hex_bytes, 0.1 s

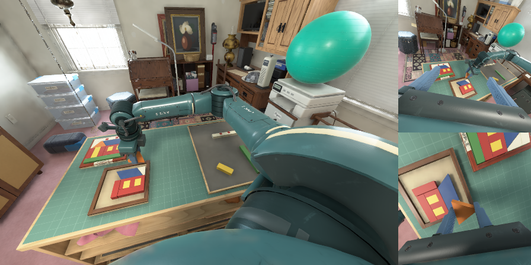R -251 404 354, -16 98 10, -10 -12 99, 42. L -438 109 103, 33 33 88, 94 -7 -33, 110. Base. Head -43 39. Camera 1355, 0 63 78, 100 0 0

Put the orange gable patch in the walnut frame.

91079983C8687767AFB48800800800800800800000800800800800800
